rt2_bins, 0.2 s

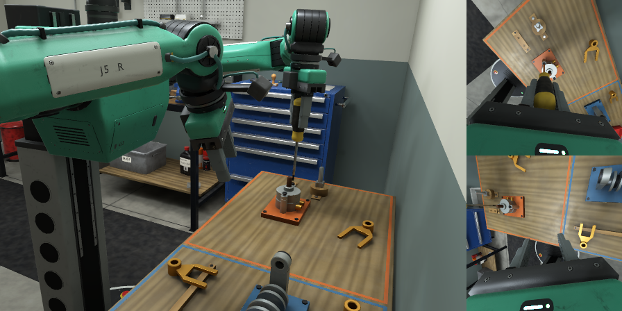R 448 -232 193, 16 39 -91, 11 -92 -38, 52. L 538 41 217, -1 -2 -100, 61 -79 1, 29. Base. Camera 616 -777 398, -26 91 -32, 96 29 4

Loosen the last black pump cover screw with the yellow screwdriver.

0 128 128 128 128 128 128 134 128 128 127 128 126 37 255 128 128 128
